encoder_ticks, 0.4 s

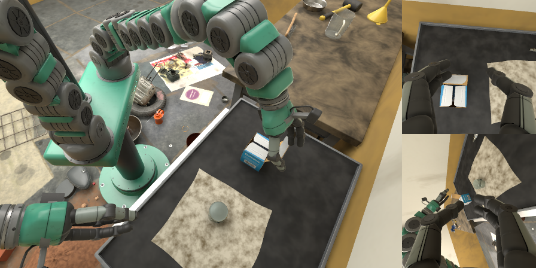R joints 89 0 0 29 59 29 61, 342 -549 198, 84 18 -51, -50 -11 -86, 17, tips 0 -18 146, 12 17 147, -12 16 147. L joints -35 21 -6 -2 -1 30 101, 689 -383 164, 44 -32 -84, -58 -81 0, 66, tips 0 42 145, 12 -41 146, -12 -41 146. Camera 469 -631 606, 1 56 -83, 100 1 3
3064,2050,2043,2379,2715,2373,2742,17,0,-18,146,12,17,147,-12,16,147,1647,2292,1983,2030,2036,2386,3198,66,0,42,145,12,-41,146,-12,-41,146

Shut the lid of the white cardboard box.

3064,2050,2043,2379,2714,2373,2742,17,0,-18,146,12,18,147,-12,16,148,1656,2291,1976,2047,2038,2364,3205,66,0,43,145,12,-41,147,-12,-41,146
